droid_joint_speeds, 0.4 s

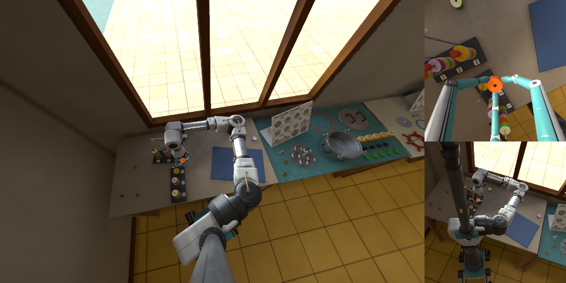R joints 81 37 -81 107 -96 96 64, 443 -69 166, -1 0 -100, -100 -9 1, 30, tips 0 -22 199, 18 11 199, -18 11 199. Torso joints 446. Base. Camera 35 -44 1093, 40 -26 -88, -55 -83 0

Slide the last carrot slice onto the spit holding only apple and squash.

[0.08, -0.36, -0.04, -0.20, 0.03, 0.01, 0.16, 0.91, 0.000, 0.000, 0.000, 0.000, 0.000, 0.000, 0.000, 0.000, 0.000, 0.004, 0.000, 0.000, 0.000]
